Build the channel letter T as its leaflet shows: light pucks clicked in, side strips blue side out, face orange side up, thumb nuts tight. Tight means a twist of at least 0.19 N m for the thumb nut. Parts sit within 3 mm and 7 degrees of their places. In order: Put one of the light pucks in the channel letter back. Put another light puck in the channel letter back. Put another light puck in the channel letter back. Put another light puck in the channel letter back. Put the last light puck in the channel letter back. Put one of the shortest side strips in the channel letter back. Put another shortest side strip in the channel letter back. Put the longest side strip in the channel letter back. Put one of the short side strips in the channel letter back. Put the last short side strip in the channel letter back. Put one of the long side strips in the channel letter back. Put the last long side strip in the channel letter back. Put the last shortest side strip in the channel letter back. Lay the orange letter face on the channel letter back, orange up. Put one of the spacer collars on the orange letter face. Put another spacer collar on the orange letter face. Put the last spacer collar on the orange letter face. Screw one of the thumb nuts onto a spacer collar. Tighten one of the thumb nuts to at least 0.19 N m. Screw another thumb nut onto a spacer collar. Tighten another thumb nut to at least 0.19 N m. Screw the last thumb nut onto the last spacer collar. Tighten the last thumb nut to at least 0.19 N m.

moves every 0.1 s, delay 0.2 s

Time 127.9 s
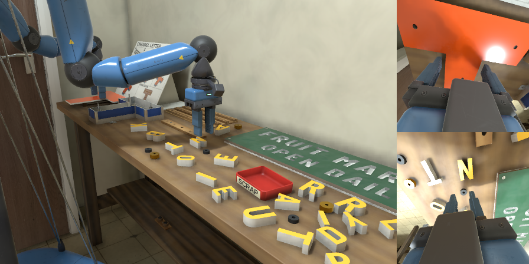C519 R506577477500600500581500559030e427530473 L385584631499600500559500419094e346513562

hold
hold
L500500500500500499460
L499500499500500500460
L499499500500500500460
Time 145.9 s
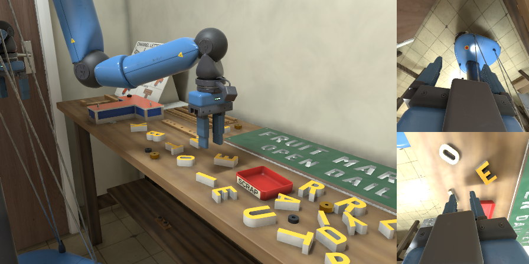C519 R511571438500600499581500559032e438528462 L335566549501600500595499468093e312520472

B481467500
B480464501
B479462501
B479462501
B479462501
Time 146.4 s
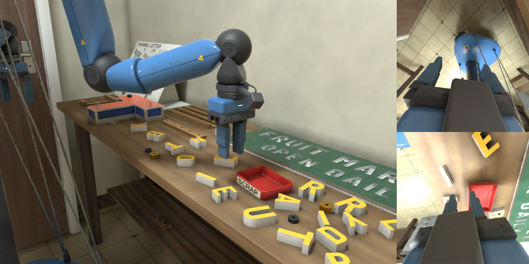C519 R524571421500600500581500559032e451528445 L347566532501600500595499469093e324520455

B479462501
B479464500
B481467500
B483470501
B485474501
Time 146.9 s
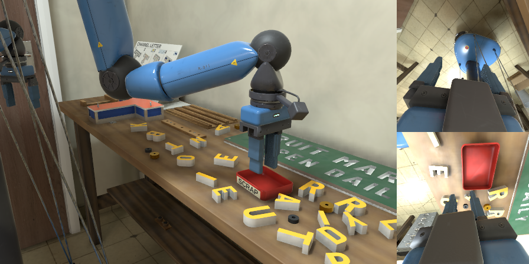C519 R539572401500600500580500559032e465528426 L362566511500600500595500469093e338520436

B488479500
B491484500
B494489501
hold
hold
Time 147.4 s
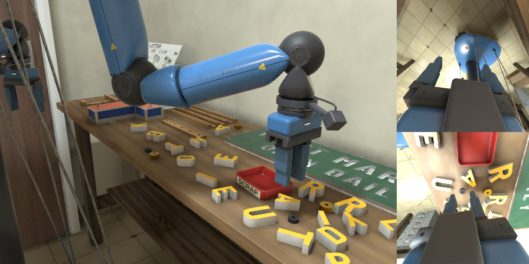C519 R547572391500600500580500560032e472528417 L369566501500600500595500469093e346520426

hold
hold
hold
hold
R501511496
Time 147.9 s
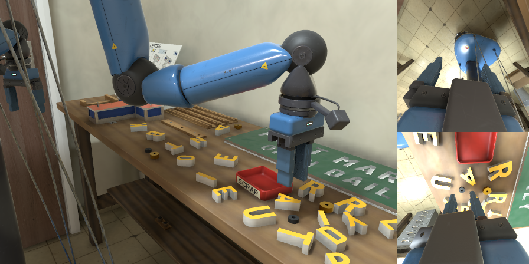C519 R546571392500600500580500560032e472528417 L369566501501600500595499469093e346520426

R501519494
R500513496
hold
hold
hold
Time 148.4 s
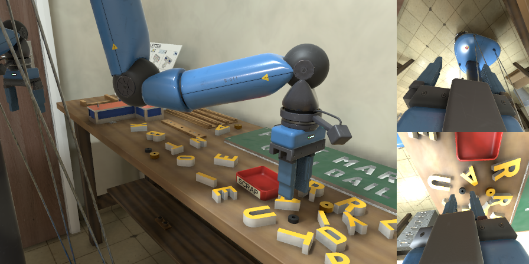C519 R547577390500600500580500560032e472528416 L369566501500600500595500469093e346520426

R500508498
R501517496
R501524495
R501525496
R501521498
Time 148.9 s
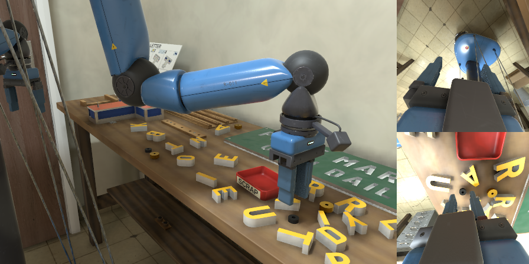C519 R547582389500600500580500560032e472528416 L369566501500600500595500469093e346520426

R500514500
R500507500
hold
hold
R499500500500500500468
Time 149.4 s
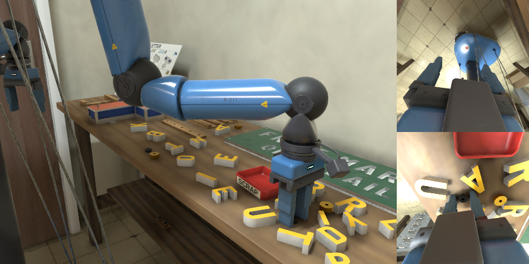C519 R548590388500600500580500560032e473528416 L369566501500600500595500469093e346520426

hold
hold
hold
hold
hold
hold
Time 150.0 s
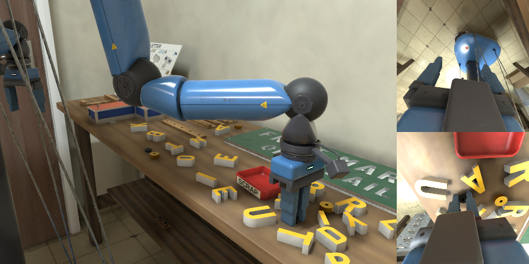C519 R547590388500600500580500560017e473528416 L369566501500600500595500469093e346520426

hold
R501493500
R500485502
R496476508
R490473518
R482478533
R474487547
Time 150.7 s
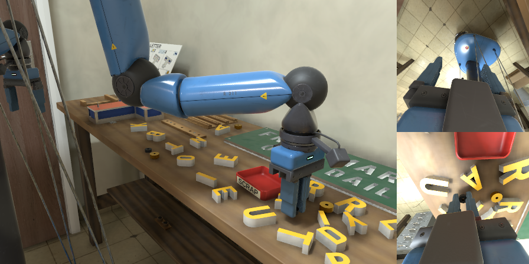C519 R546583390500600500580500560017e470529417 L369566501500600500595500469093e346520426

R471493554
R470495556
R469495556
R469495557
R476496544
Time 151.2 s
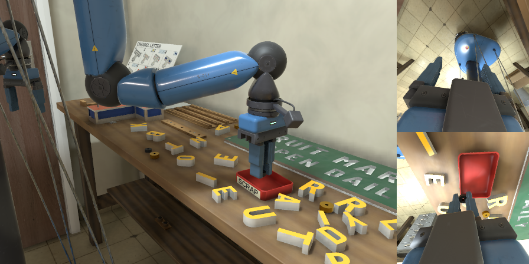C519 R532576417500600499580500560017e451530422 L369566501500600500595500469093e346520426

R488499521
hold
hold
hold
hold
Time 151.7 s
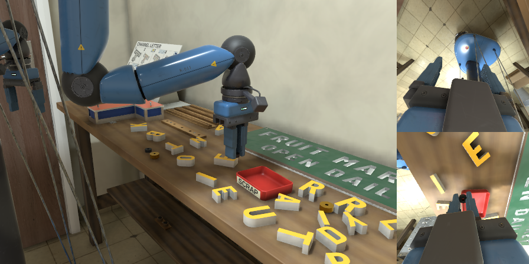C519 R524575431500600500580500560017e446529420 L369566501500600500595500469093e346520426

hold
hold
hold
R499500501
hold
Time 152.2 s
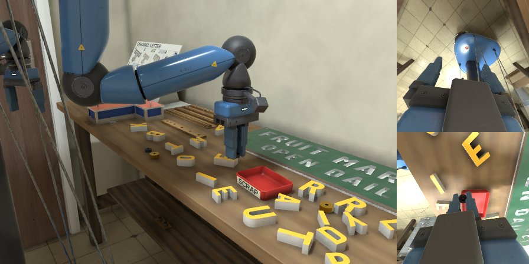C519 R524575431500600500580500560017e446529420 L369566501501600500595500469093e346520426

hold
hold
R505492506
R511484515
R514477528
R513474539
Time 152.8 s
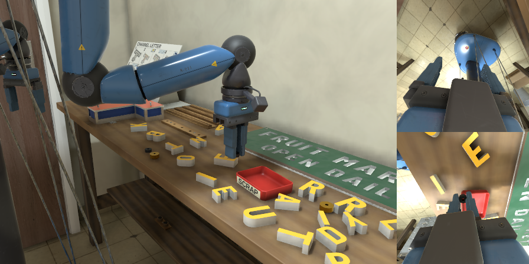C519 R525573433500600500580500560017e449530421 L369566501501600500595500469093e346520426

R501481549
R486492555
R474497556
R467499556
R465500555
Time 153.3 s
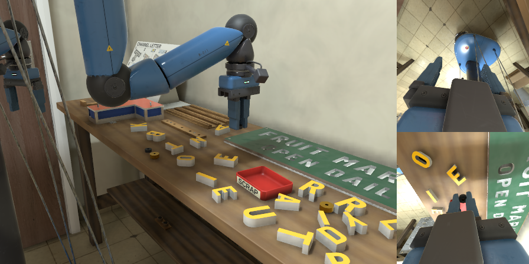C519 R525564458500600499580500560017e458530423 L369566501500600500595500469093e346520426

R465501555
R465501554
R464501554
R464500555
R464500555
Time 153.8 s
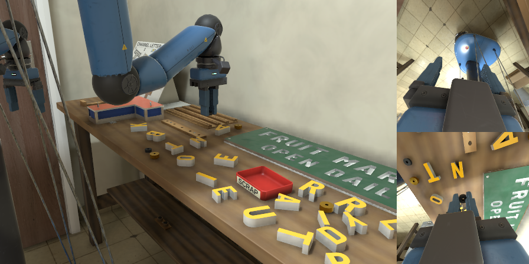C519 R504564491501600499580500560017e461530428 L369566501500600500595500469093e346520426

R464501555
R464501554
R465500554
R465500555
R464500555
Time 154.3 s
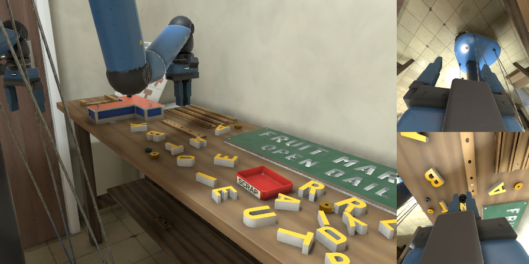C519 R484564521500600499580500560017e463526447 L369566501500600500595500469093e346520426

R464500555
R465500555
R465500554
R467501551
R472502545
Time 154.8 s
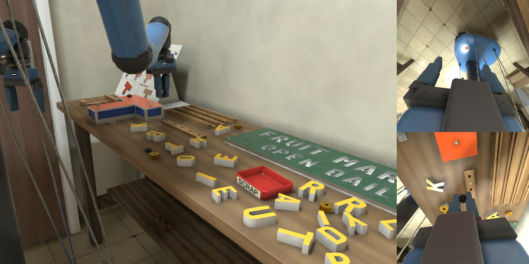C519 R464564551500600499580500560017e459515472 L369566501500600500595500469093e346520426

R481503530
R491504515
R498503505
hold
hold
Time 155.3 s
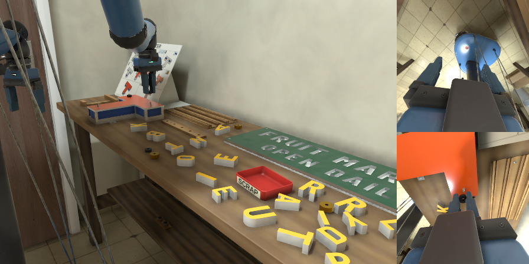C519 R455565565500600500580500560017e456505485 L369566501500600500595500469093e346520426

hold
hold
hold
R501508499
R502515498
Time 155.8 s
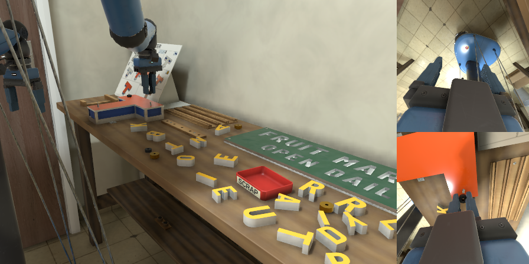C519 R455565565500600500580500560017e456505485 L369566501500600500595500469093e346520426

R502516498
R501514499
R501512500
R500509500
R500504500
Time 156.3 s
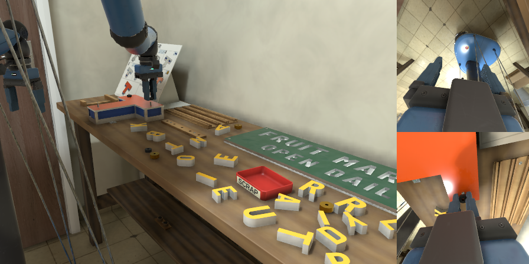C519 R455573564500600500580500560017e456505485 L369566501500600500595500469093e346520426

R500501500
hold
hold
R500504500
R500508500500500500515
R500506500
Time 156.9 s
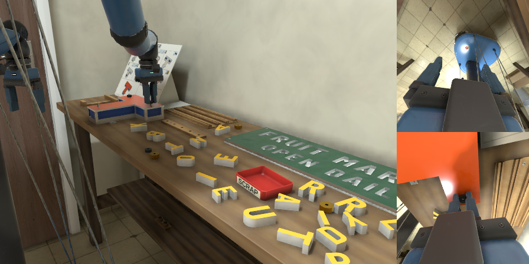C519 R455575564500600500580500560017e456505485 L369566501500600500595500469093e346520426

R500502500
hold
hold
hold
R500494499
R500488496
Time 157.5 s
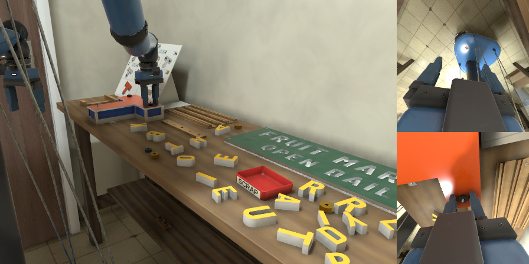C519 R455577564500600500580500560032e456504485 L369566501500600500595500469093e346520426

R502485485
R503486470
R504491455
R505497444
R506501440
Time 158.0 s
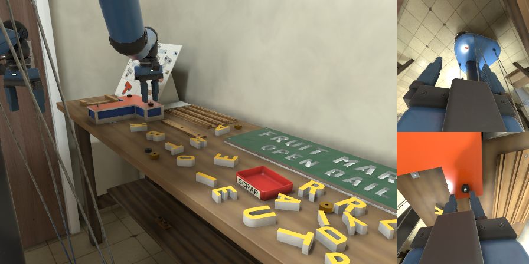C519 R457570552500600500580500560032e457515472 L369566501501600500595499469093e346520426

R506502440
R505502440
R505502440
R506502440
R506502439
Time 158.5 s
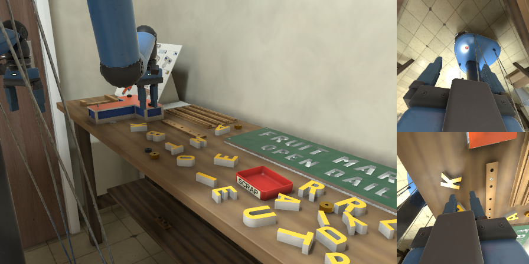C519 R460571520500600501580500560032e457528441 L369566501501600500595499469093e346520426

R506501440
R505502441
R504505447
R504509457
R503512474
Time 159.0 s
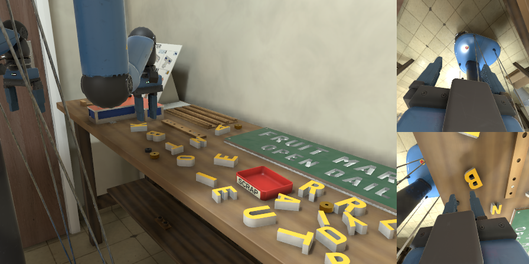C519 R463572488500600500580500560032e455529410 L369566501501600500595500469093e346520426

R501512488
R501508496
hold
R500500501
hold
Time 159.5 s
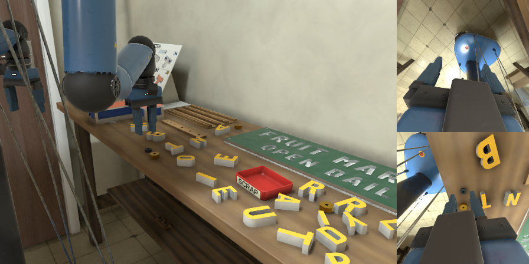C519 R464577480500600500580500560032e454528402 L369566501500600500595500469093e346520426

R500501499
R501508497
R503516495
R503522495
R502525496
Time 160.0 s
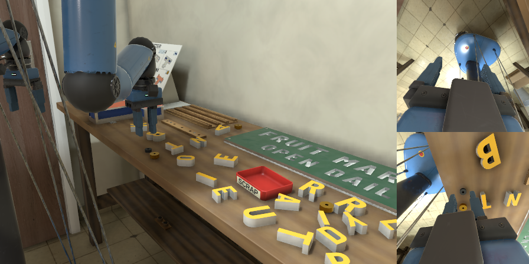C519 R464579480500600500580500560032e454527401 L369566501500600500595500469093e346520426

R501521497
R500514499
R500507500
hold
hold
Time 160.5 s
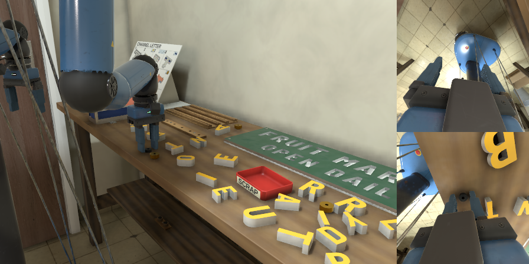C519 R465590478500600500580500560032e453527399 L369566501500600500595500469093e346520426

R500499500500500500468
hold
hold
hold
hold
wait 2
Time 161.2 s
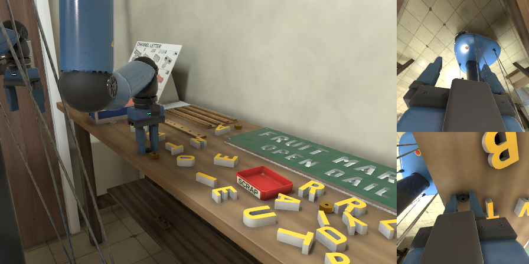C519 R465590478500600500580500560018e453527399 L369566501500600500595500469093e346520426

hold
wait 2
R500493500
R499485502
R495477507
R489472516
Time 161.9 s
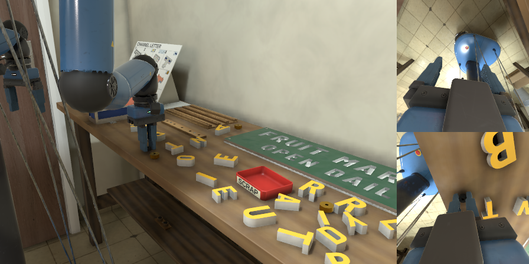C519 R465587478500600500580500560017e453527399 L369566501500600500595500469093e346520426

R478476530
R469484543
R465489549
R464490551
R463489551
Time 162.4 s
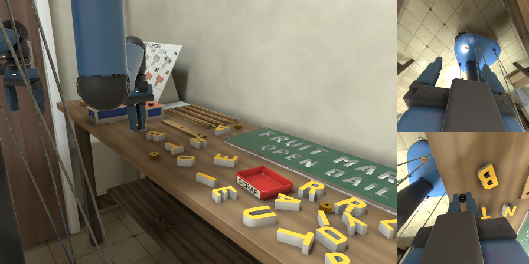C519 R452576496501600500580500560017e457530418 L369566501500600500595500469093e346520426

R463488551
R463486550
R463486550
R463490551
R464495551
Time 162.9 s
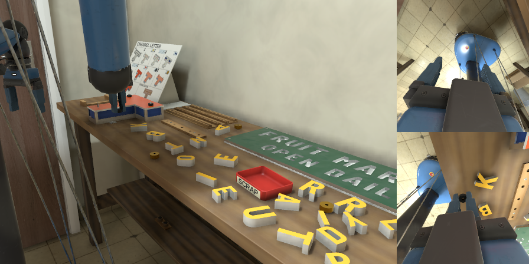C519 R432569524500600499580500560017e450526448 L369566501500600500595500469093e346520426

R464495551
R464492550
R466492547
R471494541
R481498528
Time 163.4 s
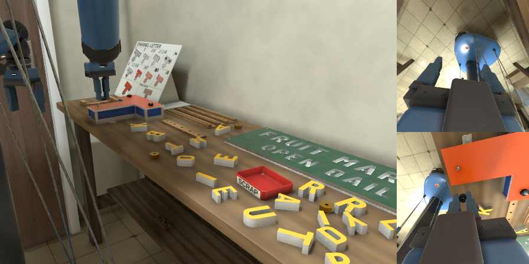C519 R410566554500600499580500560017e438509476 L369566501500600500595500469093e346520426

R491501514
R497502505
hold
hold
hold
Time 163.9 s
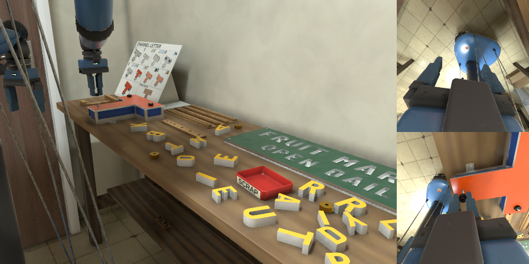C519 R406566559500600500580500560017e433501485 L369566501500600500595500469093e346520426

hold
hold
R502507498
R503513496
R502515496
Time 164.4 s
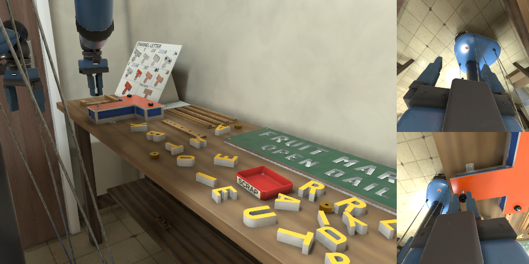C519 R406567559500600500580500560017e434501485 L369566501501600500595499469093e346520426

R501513498
R500511499
R500509500
hold
R500501500
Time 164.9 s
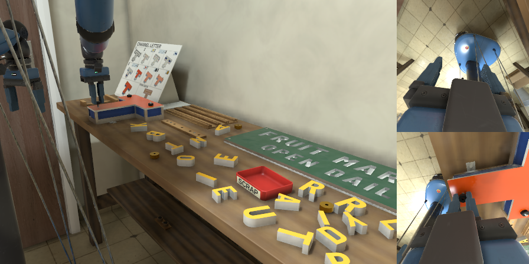C519 R407574558500600500580500560017e434501484 L369566501500600500595500469093e346520426

hold
hold
R500504500
R500508500500500500515
R500506499
R500502500
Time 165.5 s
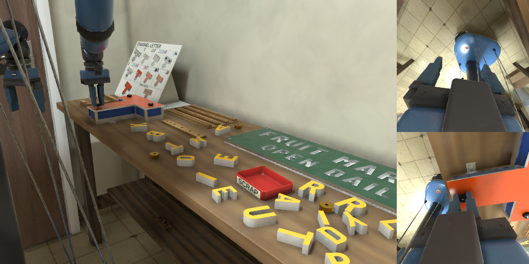C519 R407576558500600500580500560019e434501485 L369566501500600500595500469093e346520426

hold
hold
hold
R501493499
R503487496500498500500
R509486485500494500500
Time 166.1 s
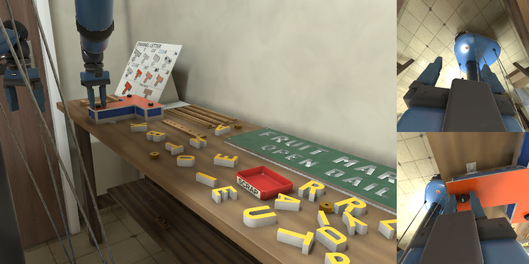C519 R407576558500600500580500560032e434501484 L369566501500600500595500469093e346520426

R518487472500490500500
R526492460500485500500
R531498451500481500500
R534501448500480500500
R535502448499479499503
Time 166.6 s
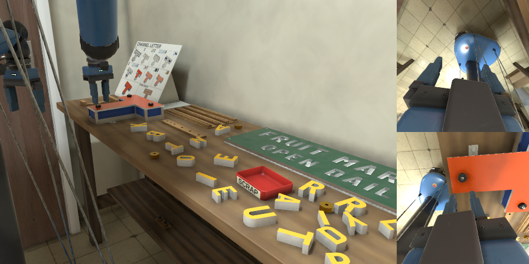C519 R415570544500600500568500573032e442518466 L369566501501600500595499469093e346520426

R533502448499479499500
R533502448500480500500
R534501448500480500500
R534501448499479500504
R534501448499479499500
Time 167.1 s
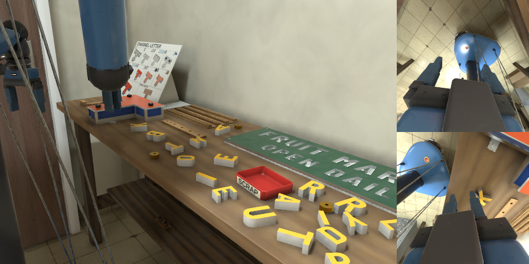C519 R436571513500600501532499595035e453529437 L369566501501600500595499469093e346520426

R534502448499480499500
R533502449499480500500
R533501448500480500500
R534501448500480499500
R533502450500480499503
